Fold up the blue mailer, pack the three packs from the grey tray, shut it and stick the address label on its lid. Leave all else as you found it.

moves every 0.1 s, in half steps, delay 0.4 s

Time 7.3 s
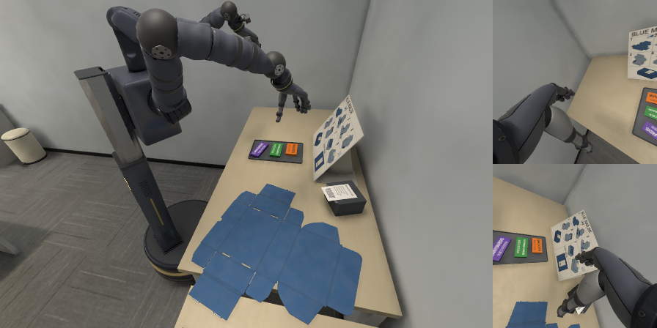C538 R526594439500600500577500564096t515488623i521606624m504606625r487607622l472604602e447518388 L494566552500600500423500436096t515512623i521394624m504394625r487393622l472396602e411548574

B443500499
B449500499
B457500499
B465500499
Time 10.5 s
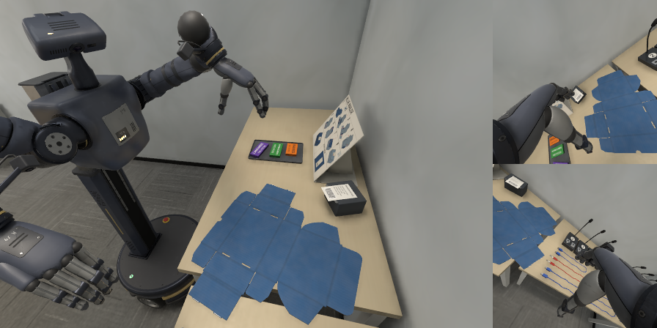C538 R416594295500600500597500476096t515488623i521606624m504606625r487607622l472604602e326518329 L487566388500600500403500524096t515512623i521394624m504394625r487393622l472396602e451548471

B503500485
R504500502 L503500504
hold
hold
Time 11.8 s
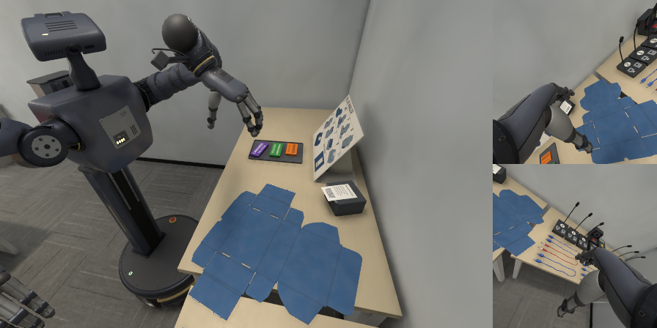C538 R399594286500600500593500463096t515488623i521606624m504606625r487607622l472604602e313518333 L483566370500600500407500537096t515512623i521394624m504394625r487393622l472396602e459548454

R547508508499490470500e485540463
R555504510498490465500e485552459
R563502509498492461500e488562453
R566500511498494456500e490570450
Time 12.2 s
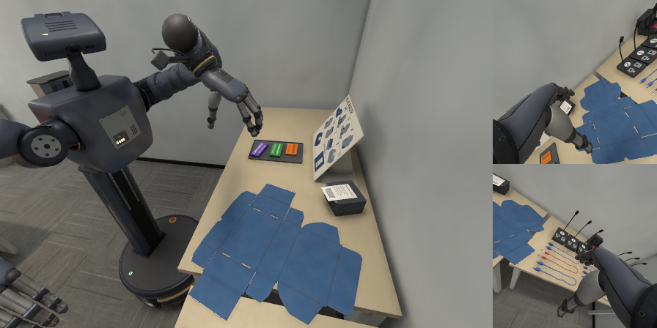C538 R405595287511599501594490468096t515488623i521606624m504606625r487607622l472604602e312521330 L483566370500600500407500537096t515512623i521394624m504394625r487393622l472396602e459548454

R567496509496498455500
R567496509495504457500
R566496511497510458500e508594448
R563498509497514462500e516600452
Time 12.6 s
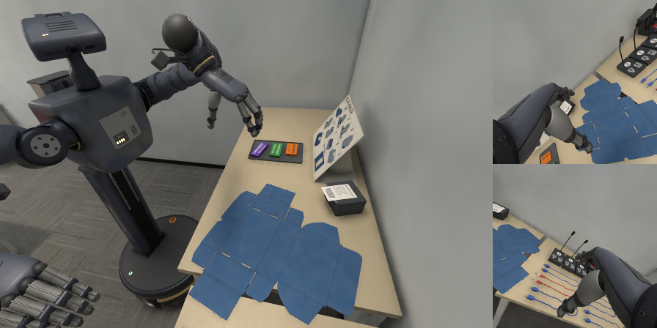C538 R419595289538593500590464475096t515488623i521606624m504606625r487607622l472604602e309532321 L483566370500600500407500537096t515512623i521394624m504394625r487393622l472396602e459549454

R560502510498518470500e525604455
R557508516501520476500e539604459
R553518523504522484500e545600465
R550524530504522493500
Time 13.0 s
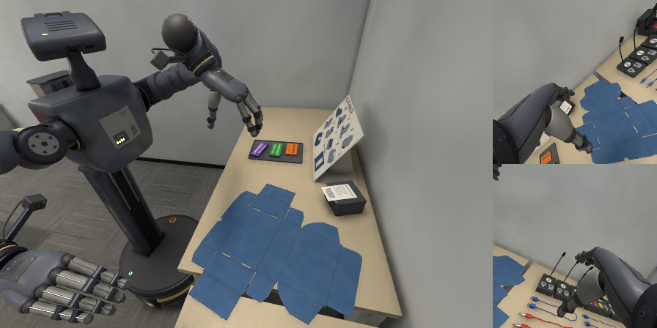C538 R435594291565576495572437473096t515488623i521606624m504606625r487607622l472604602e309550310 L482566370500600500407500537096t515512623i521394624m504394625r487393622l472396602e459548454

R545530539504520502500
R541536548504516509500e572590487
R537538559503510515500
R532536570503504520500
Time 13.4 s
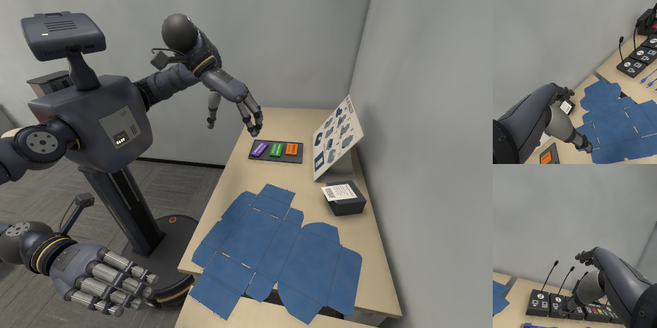C538 R447596294574565485556427462096t515488623i521606624m504606625r487607622l472604602e317572301 L482566369500600500407500537096t515512623i521394624m504394625r487393622l472396602e459548454

R525538578503500524500
R518534579502496528500e575562511
R514530579500492527500
R508526576498490526500
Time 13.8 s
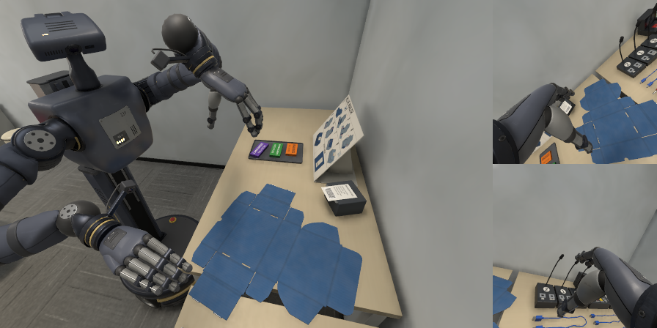C538 R456604306567572480558433454096t515488623i521606624m504606625r487607622l472604602e332592297 L483566370500600500407500537096t515512623i521394624m504394625r487393622l472396602e459548454

R503518569496488525500e562530516
R500514563496488521500e552528517
R498510553496488516500e542520515
R496508538495490513500e532514512
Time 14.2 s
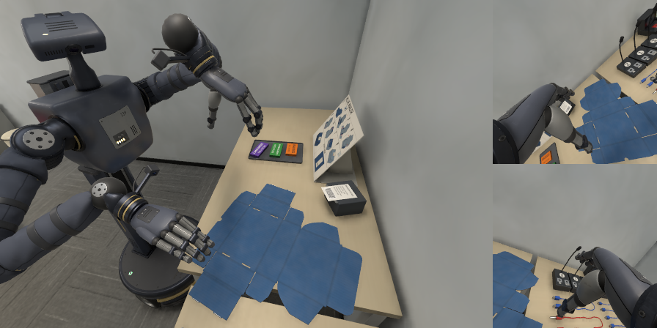C538 R459612323552584483572446456096t515488623i521606624m504606625r487607622l472604602e348605299 L483566370500600500407500537096t515512623i521394624m504394625r487393622l472396602e459548454

R496504525497494510500
R499500515500496504500
hold
hold
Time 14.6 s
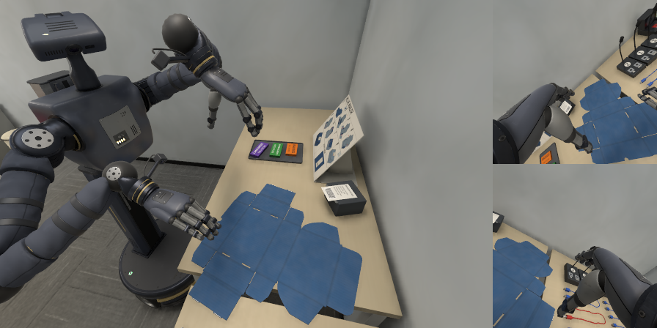C538 R459616336540590485583457464096t515488623i521606624m504606625r487607622l472604602e360611302 L483566370500600500407500537096t515512623i521394624m504394625r487393622l472396602e459548454

hold
R510520489503502508500t500505501i500496501m500495500r500495500l500497502 L523544521501502503500t500495501i500504501m500505500r500505500l500503502
R519542480506504514500t500512501i500488501m500488500r500488500l500491505 L546590542503504504500t500489501i500512501m500512500r500512500l500509505
R527550478507504517500t500512501i500487501m500488500r500488500 L560610551502504505500t500488501i500513501m500512500r500512500
R524550479509506518500t500513500i500489500m500488500r500488500l501491504 L560608551502504505500t500487500i500511500m500512500r500512500l501509504e531562563
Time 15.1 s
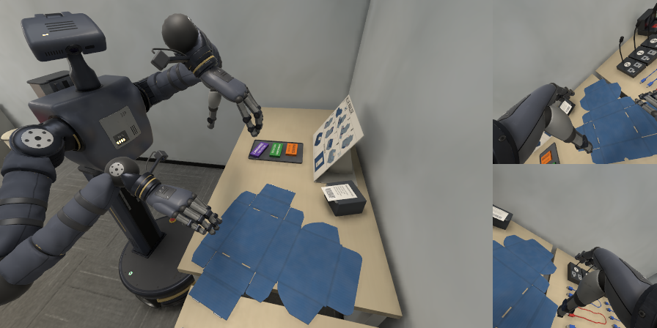C538 R458616339538591485585459467096t515488623i521606624m504606625r487607622l472604602e363612303 L483566370500600500407500537096t515512623i521394624m504394625r487393622l472396602e459549454

R521548477509506518500t500512500i500489500m500488500r500488500l501490503 L551606549502506505500t500488500i500511500m500512500r500512500l501510503
R519548476507504517500t500512500i500489500m500488500r500488500l501490502 L548604547502506505500t500488500i500511500m500512500r500512500l500510502
R521548477507504517500t500505500i500498500m500499500r500495500l500494501 L552606547504504506500t500495500i500502500m500501500r500506500l500506501
R523548476507504517500t501516499i500494500m500497500r500496500l500496500 L556606549504504506500t500484499i500506500m500503500r500504500l500504500
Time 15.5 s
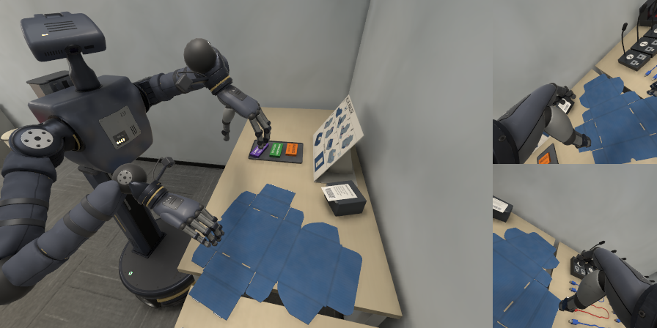C538 R462623335529595488588468463082t515498624i521594626m504596625r488596622l472597606e364613304 L491582377498600501408497539082t515502624i521406626m504404625r488404622l472403606e465559462

R523548476510506516500t500501500i500499500m500499500 L556606549502504505500t500499500i500501500m500501500e505550543
R523548478510506516500t501512498i500491499m500493499l500498500 L554606548503506504500t501488498i500509499m500507499l500502500
R521548477507504517500t499495500i500499500m500497500 L551604549503506504500t500505500i500501500m500503500
R521550477507504517500 L552604547502504505500
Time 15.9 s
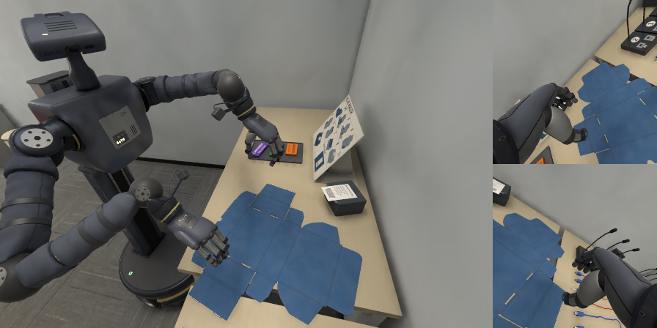C538 R466634330516599494589483458057t515511624i521583626m504584625r488583622l473585609e368615306 L502605387493600503410492542057t515489624i521417626m504416625r488417622l472415609e470573474

R523548476507504517500i500503500 L554606548502504505500i500497500
R523548476507504517500 L554606548503504504500e495542511
R523550478507506517500t500499500 L554604548503504504500e492542503
R520546479508506515500 L549596545501504503500e495540493
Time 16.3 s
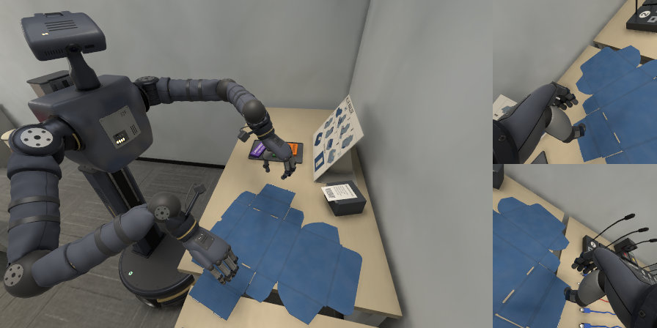C538 R470645325502600500589498455043t516520624i521577625m504580625r488581622l473583609e373617309 L514629398490599506412488546043t516480624i521423625m504420625r488419622l473417609e470584482

R513526488 L528560528
R502508496501500503500 L509518509500500500500
R498498499
hold
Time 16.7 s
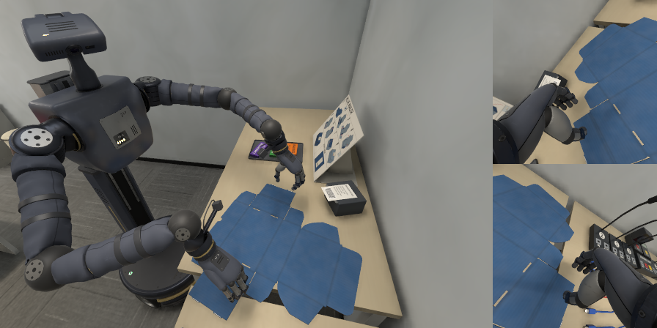C538 R475657320489599506587513452051t515514624i521580625m504580625r488581622l473583609e380618313 L526652408486599508414483548052t515486624i521420625m504420625r488419622l472417609e469594484

hold
hold
L500500500e498510499
Le493530496
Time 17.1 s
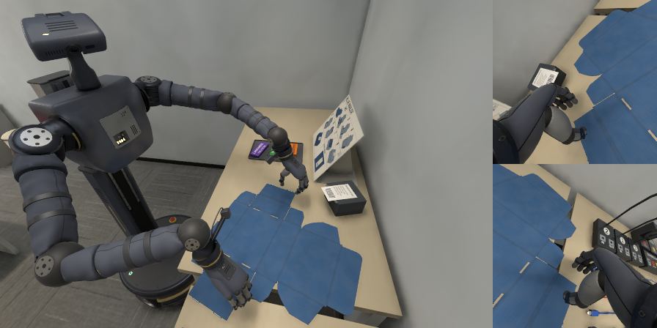C538 R476660319484598509585518451051t515514624i521580625m504580625r488581622l473583609e383618315 L530660412485598509415482549052t515486624i521420625m504420625r488419622l472417609e468598484

Le489540495
Le488540492
L500500500e486542488
Le485542486
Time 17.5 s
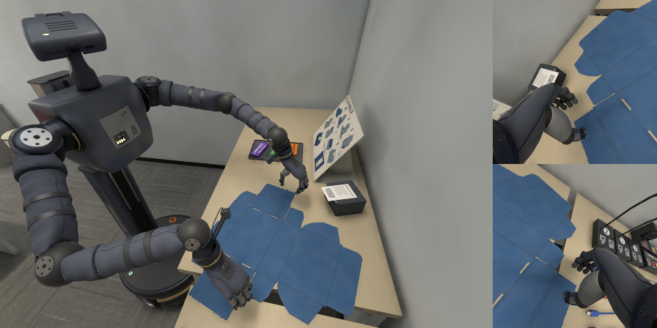C538 R476660319485598509585518451051t515514624i521580625m504580625r488581622l473583609e383618315 L530660412485598509414483549052t515486624i521420625m504420625r488419622l472417609e468598484

Le484540483
Le483538480
Le482536477
Le481536475
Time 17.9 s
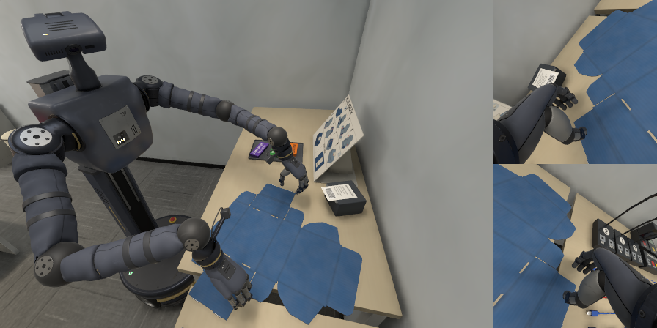C538 R476660319485598509585518451051t515514624i521580625m504580625r488581622l473583609e383618315 L530660412485598509414483549052t515487624i521420625m504420625r488419622l472417609e465607482

Le481534472
Le481530468
Le480526465
Le478524464
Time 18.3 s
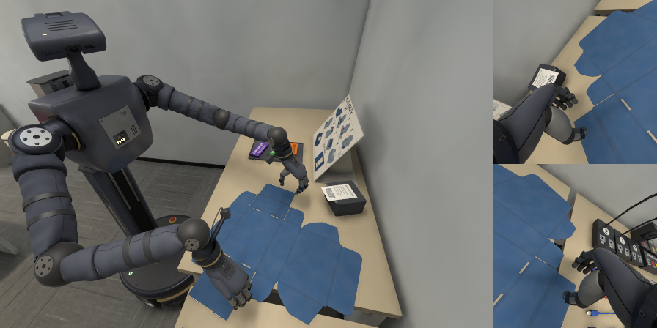C538 R476660319485598509585518451051t515514624i521580625m504580625r488581622l473583609e383618315 L530660412485598508414483549052t515487624i521420625m504420625r488419622l472417609e461616478

Le481520468
hold
hold
hold
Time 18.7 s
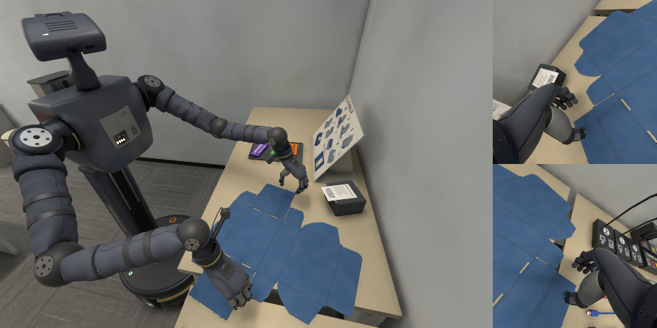C538 R476660319485598509585518451051t515514624i521580625m504580625r488581622l473583609e383618314 L530660412485598508414483549052t515487624i521420625m504420625r488419622l472417609e457622471

hold
Re503524517
Re503544533 L500500500
R499502502e505548539
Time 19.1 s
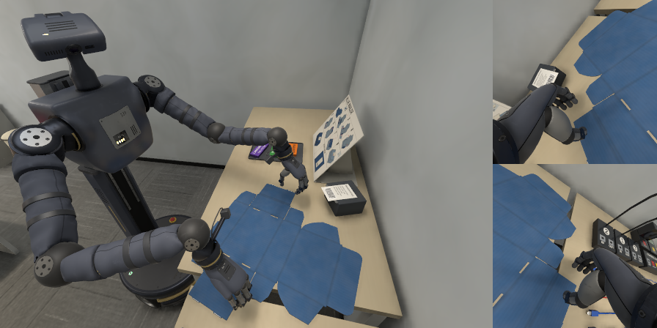C538 R476660319485598509585518451051t515514624i521580625m504580625r488581622l473583609e383618315 L530660412485598509414483549052t515487624i521420625m504420625r488419622l472417609e455625467

Re509542540
Re509540543
Re510538546
Re513536549
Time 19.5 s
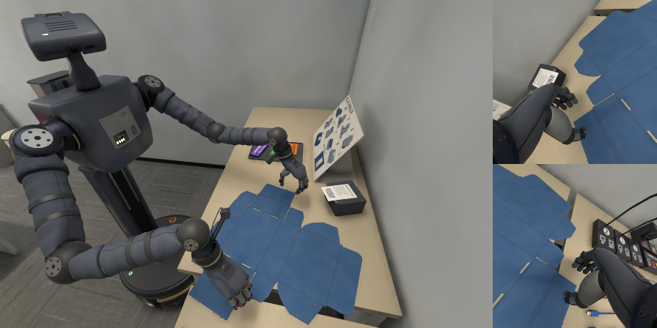C538 R476660319485598509585518451051t515514624i521580625m504580625r488581622l473583609e384623318 L530660412485598509414483549052t515487624i521420625m504420625r488419622l472417609e455625467

Re515532550
R500500500e510520537
hold
hold
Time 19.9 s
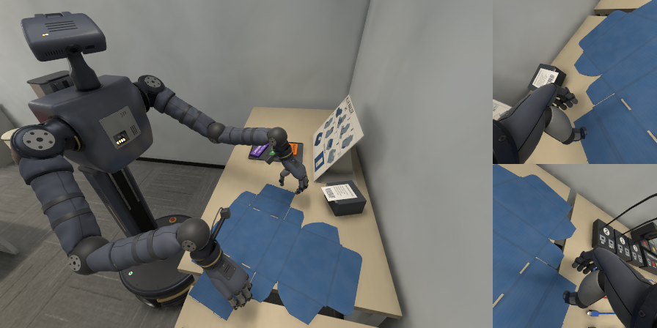C538 R476660319485598509585518451051t515514624i521580625m504580625r488581622l473583609e386632327 L530660412485598509414483549052t515487624i521420625m504420625r488419622l472417609e455625467

hold
R500534500 L500534500
R500564500 L499566502
R499572502 L497572501
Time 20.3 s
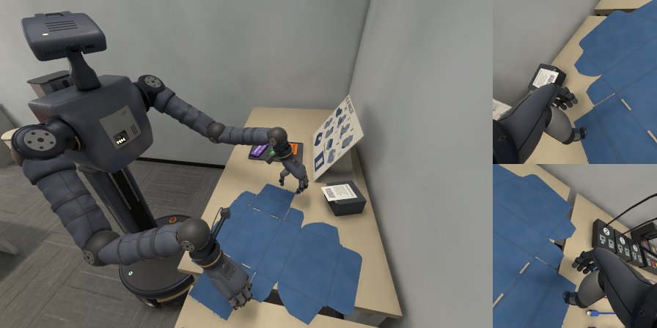C538 R476660319485598509585518451051t515514624i521580625m504580625r488581622l473583609e388636335 L530660412485598509414483549052t515487624i521420625m504420625r488419622l472417609e455625467

R502558501 L498558499
R499544502 L497546501
R497530501 L497530501
R497516501 L498514499
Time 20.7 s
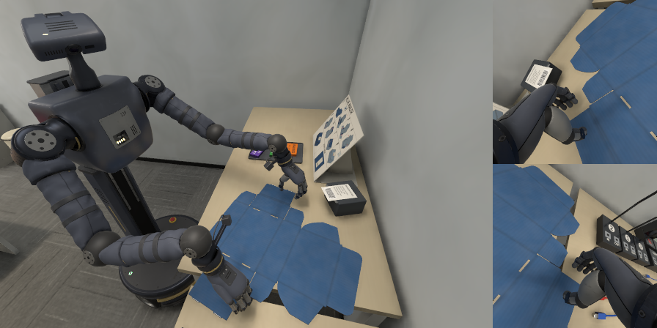C538 R476669319485598509585518451051t515514624i521580625m504580625r488581622l473583609e386638336 L530669412485598509414482549052t515487624i521420625m504420625r488419622l472417609e453627467

hold
R500506500500500500500
hold
hold
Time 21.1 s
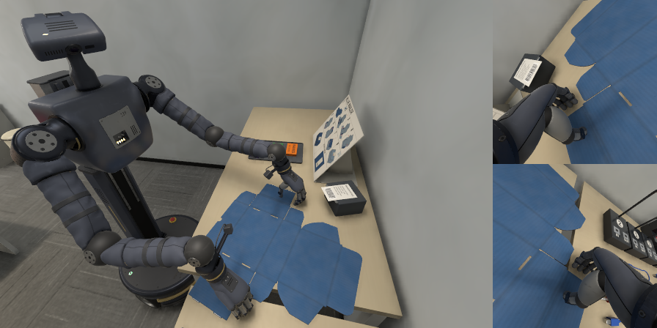C538 R476677319485598509586517451051t515514624i521580625m504580625r488581622l473583609e385641338 L529677412485599508414483549051t515487624i521420625m504420625r488419622l472417609e451629466

R488502505m500501500 L490504506m500499500
R481500511 L481502511i501499501
R485500508i500500501 L484502510
hold
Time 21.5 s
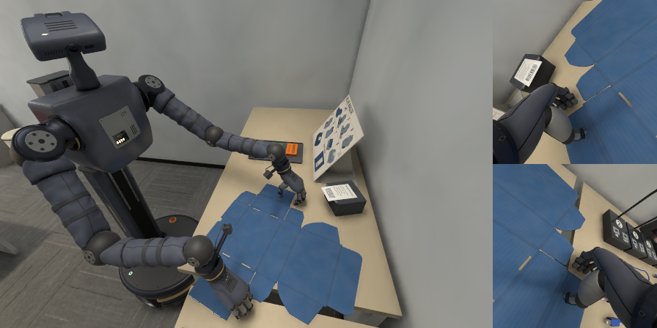C538 R476677319486599508586516451051t515514624i521580625m504580625r488581622l473583609e384641338 L529677412486599508414483549051t515487624i521420625m504420625r488419622l472417609e451629466

hold
Ri500499500 Li500502500
B499500500
B490500503
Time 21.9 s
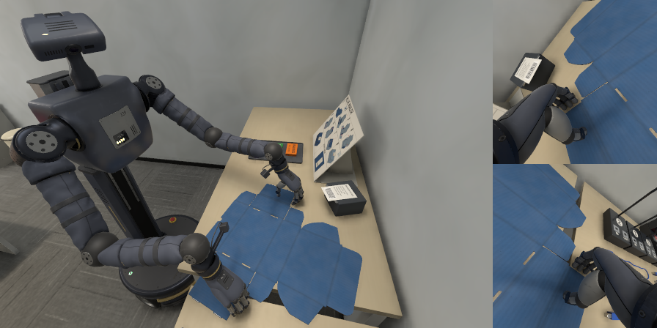C538 R473677320486599508586517451052t515514624i521581626m504581625r488581622l473583609e382642338 L527677413486599508414484549053t515487624i522418626m504419625r488419622l472417609e450632469

Li499502499 B475500507
Ri501497499 Li499504499 B462500511
Lm500501500 B456499513
Li500503500 B458499513
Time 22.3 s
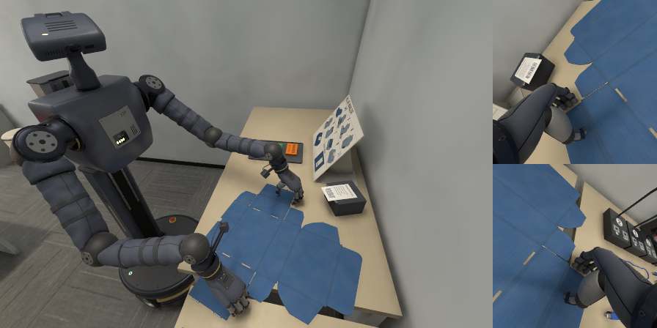C538 R473677320486599509586517451052t515514624i521581626m504581625r488581622l473583609e382642338 L527677413486599508414484549053t515487624i522418626m504419625r488419622l472417609e450632469

Li500501500 B469500508
Ri499501500 Li500499500 B486500502
hold
hold
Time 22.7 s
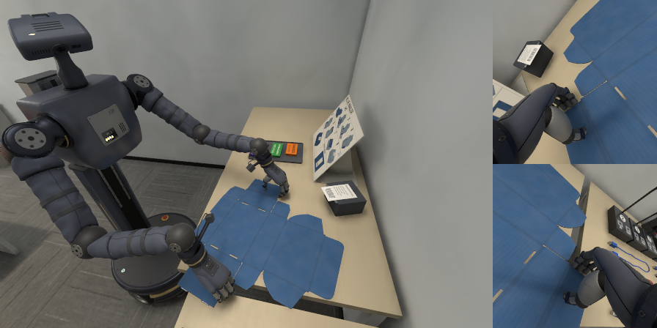C538 R461677331485599508587517454051t515514624i522579625m504581625r488581622l473583609e371642344 L511677426485599508413483546052t515487624i521421625m504419625r488419622l472417609e435632477

hold
Li500497501
Li500497501m500498500
Lm500499500
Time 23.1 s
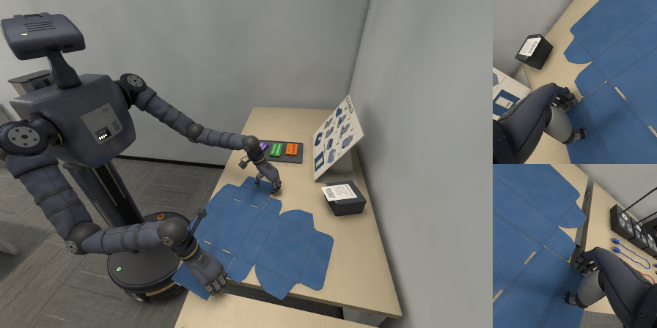C538 R457677334485599508588517455052t515514624i521580625m504581625r488581622l473583609e364642347 L506677429485599508412483545050t515487624i521422625m504421625r488419622l472417609e427632481

hold
hold
Li501497500
L499500502i501497500
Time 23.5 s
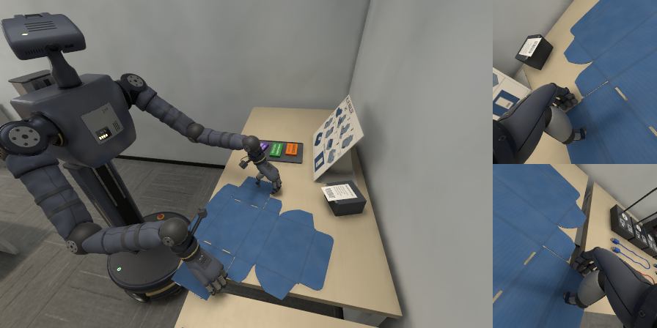C538 R457677334485599508588517455052t515514624i521580625m504581625r488581622l473583609e365642347 L506677429485599508412483545052t515487624i521421625m504419625r488419622l472417609e427632481

R497500510500496500500 L484500514500496500500i501497500
R494500521500492500500 L468500531500492500500e478530543
R492498529500490500500 L459500542500490500500i500501500e474534552
R493500532500490500500 L456502543500490500500m500501500e471532548
R494500538502488501500i502495501 L457502541499490502500i499502500
R494500542503488499500i504492501 L459502542499490502500
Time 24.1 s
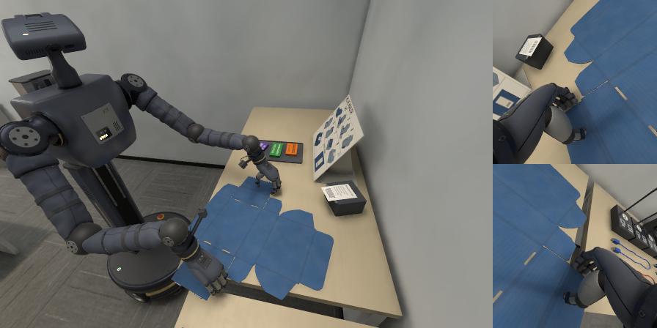C538 R457677334485599508588517456052t515514624i521580625m504581625r488581622l473583609e364643347 L505677430485599508412483544053t515487624i522418625m504419625r488419622l472417609e426633482

R495502549503486499500i506488501 L459502544501490503500
R496502556504482500500i508484501m501498500 L460502547502490501500i500501500
R497500563506480501500i510479500 L460502547500490500500
R499500573508478502500i512474500m501497500 L458502548499490502500
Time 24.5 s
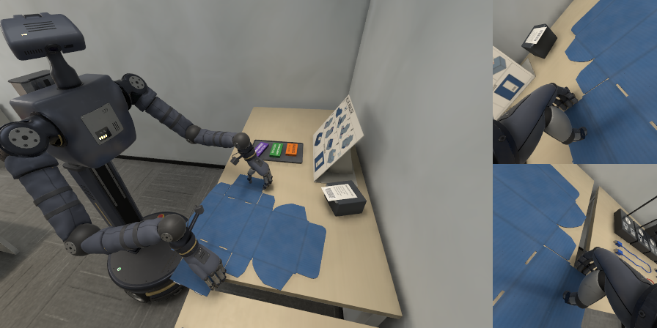C538 R455677337484599506590517460057t515514624i515589625m504581625r488581622l473583609e362644348 L496677438485599506409484538053t515487624i521419626m504419625r488419622l472417609e419641493

R500500583509476500500i513469500m501497500 L458502551499490502500
R500500592510472498500i514463500m501497500 L461502550499490502500
R492500538502480501500i503491499m501499500 L462502548499490502500
R489502517504486502500i499509501 L460502527501492503500
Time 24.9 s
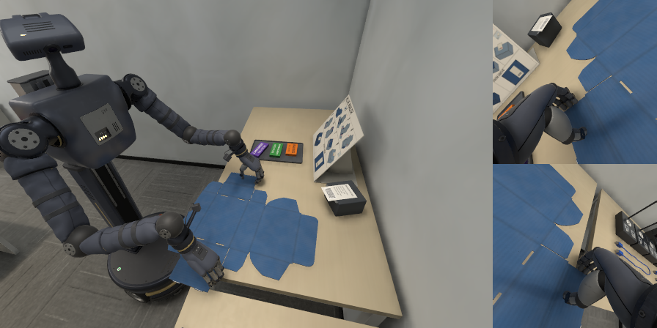C538 R453677339484599503591516462062t515514624i511598624m502583625r488581622l473583609e360645348 L487677446485599506406484531052t515487624i521420625m504419625r488419622l472417609e412646502

R490504502i498514502m500501500 L473502509502496501500
R495500502i498511501m500501500
Ri498510501
Ri498508501m501500500 L502502501
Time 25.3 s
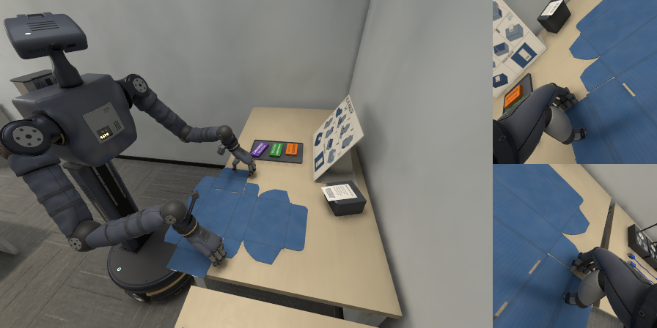C538 R453677354484599503596516476044t515513624i524565623m503579625r488581622l473583609e360647351 L478677458484599503404484523052t515487624i521420625m504420625r488419622l472417609e404649511

R502500501500498500500t500497500i498510500m501502500r500502500l500502500 L501498498t500503500i500497499m500496500r500497500l500497500
R502474510495494497500t500489500i498520499m500511500r500510500l500507500 L510470498t500508500i500490499m500490500r500492500l501495500
R501448521488488494500t500485500i499524498m500515500r500515500l500511498 L525442490i500490500r500493500
R490456542475474487500i500511500 L553444471499500502500i500495500m500496500
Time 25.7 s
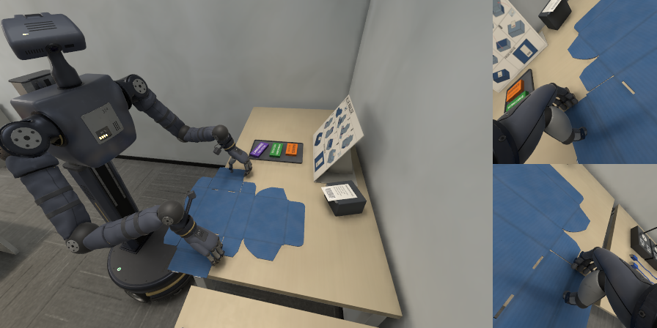C538 R451677354483599504596517478050t515514624i522576625m503580625r488581622l473583609e359647351 L475677459484599504404484521052t515487624i521420625m504420625r488419622l472417609e401650512

R475488562466462483500i501500501m500506500l500506497 L579466451501500503500l500499500
R470508572461456480500 L594482438501500503500i500501500
R469512574459456479500t500499500 L598490435501500503500l499498500
R469510574459456479500 L600492436501502503500
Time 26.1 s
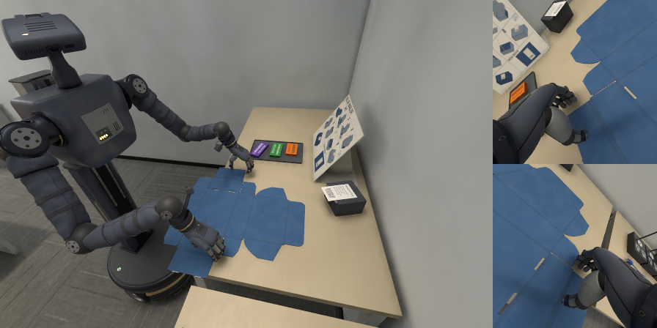C538 R451671356486599499598514482073t515504624i520596624m504590625r487590622l472591609e360647350 L477671458484599504404483521066t515493624i521412625m504412625r488412622l473412609e405648511

R468510571461456480500 L599492438
R473510558468462484500 L584492446500500500500
R478508547476470485500 L566494455
R482508540478474486500 L559496463500500500500
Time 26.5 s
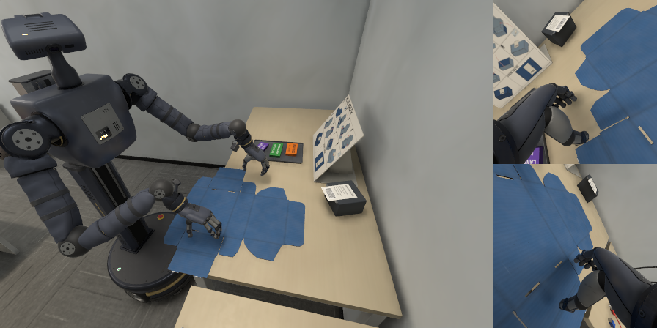C538 R446670370505595469599498512083t515498624i521596625m504596625r487596622l473593608e351650350 L496666446480598504404480521068t515495624i521411625m504412625r488412622l473410609e422638495

R479508545473470486500 L546498472
R474512556466464483500 L523500485
R474510552470466485500
R485504529484482492500
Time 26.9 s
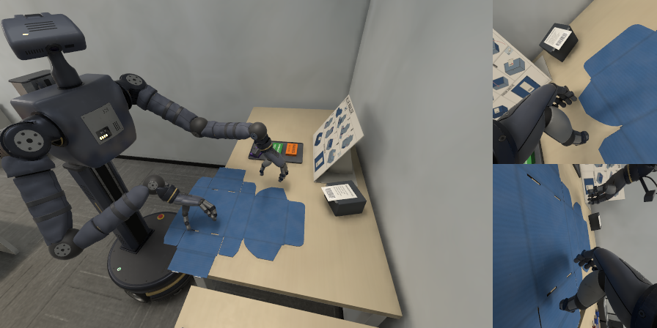C538 R441671383529582451591492541083t515498624i521596625m504596625r487596622l473593608e344651349 L514664434478597505405478522068t515495624i521412625m504412625r488412622l473411609e434622478

hold
hold
L500500500
hold
